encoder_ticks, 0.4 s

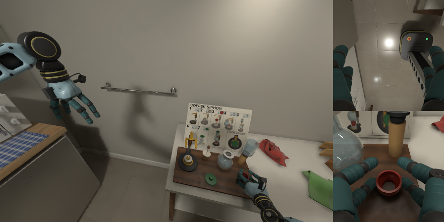R joints 55 67 -111 101 -47 -49 -135, 526 -342 852, 94 -1 -34, -1 -100 0, 26, tips 19 -22 130, 19 20 129, -19 27 130, -19 -26 131. L joints 159 70 -135 97 113 -109 112, 403 406 1231, 0 0 -100, 0 -100 0, 112, tips 19 66 131, 19 -66 131, -19 -66 131, -19 66 131. Torso joints 754. Base. Camera 140 18 1473, 81 16 -56, 20 -98 0
2678,2810,787,3192,1511,1491,513,26,19,-22,130,19,20,129,-19,27,130,-19,-26,131,3862,2845,512,3148,3329,803,3320,112,19,66,131,19,-66,131,-19,-66,131,-19,66,131,754,0,0,2048

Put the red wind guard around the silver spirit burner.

2685,2820,789,3210,1522,1492,498,30,19,-23,131,19,24,132,-19,23,131,-19,-23,132,3862,2845,512,3149,3329,803,3320,112,19,66,131,19,-66,131,-19,-66,131,-19,66,131,754,0,0,2048
